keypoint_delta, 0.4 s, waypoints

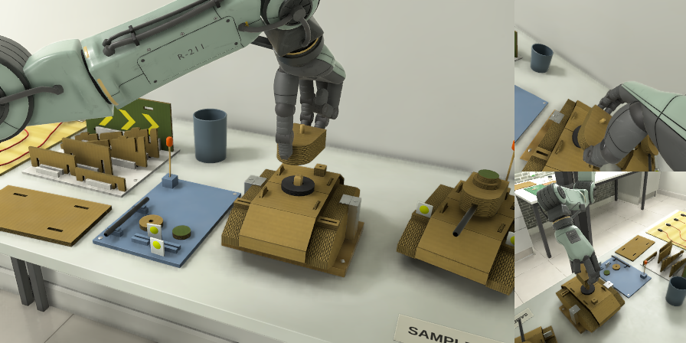R 73 321 732, 0 100 0, 48 0 88, 78, tips 19 7 149, 31 104 150, 8 105 150, -13 52 68. Camera 1354, 1 47 88, 100 -2 0

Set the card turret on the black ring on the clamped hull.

R502528499516499509484499491t500516500i499491500m500492499r500500500
